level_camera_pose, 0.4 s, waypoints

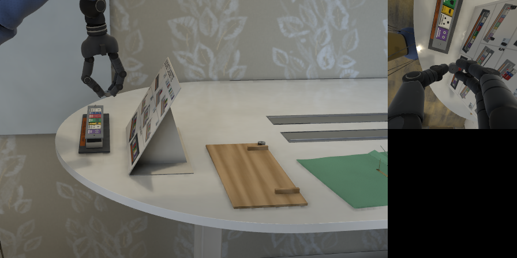R -260 465 1716, 11 99 9, 92 -14 37, 14, tips 0 -20 176, 15 17 178, -15 17 178. Base. Camera 1728, 1 32 95, 100 -2 0
R435616679511599509592486537014t500500500i500500500m500500500 B500500500

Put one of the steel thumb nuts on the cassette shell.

R422637686504600502588496547000t500507498i500494498m500495498
